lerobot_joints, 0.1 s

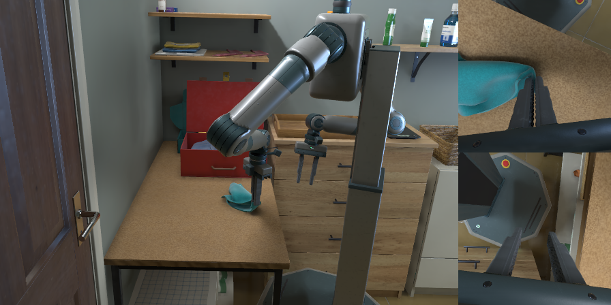R joints -38 4 -36 133 -10 -90 -79, 129 -29 852, 5 19 -98, 95 30 11, 44. L joints 40 47 -103 128 31 -77 -35, 272 212 836, 0 0 -100, -80 61 0, 4. Torso joints 928. Base. Camera -142 1571 1548, 34 -88 -34, -93 -37 2
{"right_j1.pos": -38.5, "right_j2.pos": 4.3, "right_j3.pos": -35.8, "right_j4.pos": 132.6, "right_j5.pos": -10.4, "right_j6.pos": -89.5, "right_j7.pos": -78.7, "right_grip.pos": 34, "left_j1.pos": 40.2, "left_j2.pos": 47.3, "left_j3.pos": -103.1, "left_j4.pos": 127.9, "left_j5.pos": 30.9, "left_j6.pos": -76.7, "left_j7.pos": -35.0, "left_grip.pos": 3, "t1.pos": 928.4, "forward.pos": 0.0, "left.pos": 0.0, "turn_left.pos": 0.0}

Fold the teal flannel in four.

{"right_j1.pos": -38.5, "right_j2.pos": 4.3, "right_j3.pos": -35.8, "right_j4.pos": 132.6, "right_j5.pos": -10.4, "right_j6.pos": -89.5, "right_j7.pos": -78.7, "right_grip.pos": 34, "left_j1.pos": 36.8, "left_j2.pos": 49.1, "left_j3.pos": -103.8, "left_j4.pos": 126.8, "left_j5.pos": 26.9, "left_j6.pos": -74.2, "left_j7.pos": -33.0, "left_grip.pos": 0, "t1.pos": 928.4, "forward.pos": 0.0, "left.pos": 0.0, "turn_left.pos": 0.0}
